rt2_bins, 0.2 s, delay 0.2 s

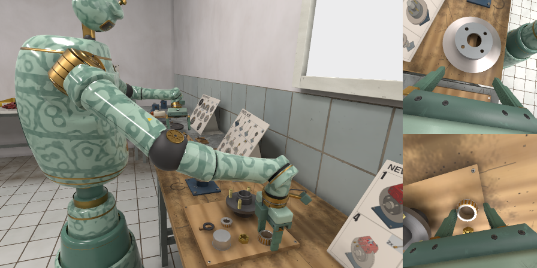R 534 -423 16, -1 8 -100, 0 -100 -8, 61. L 428 388 136, 1 -48 -88, -100 -1 -1, 110. Base. Camera 190 -911 479, 27 92 -27, 96 -27 2

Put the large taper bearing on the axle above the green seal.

0 128 127 125 128 128 128 121 128 128 128 128 128 128 0 128 128 128
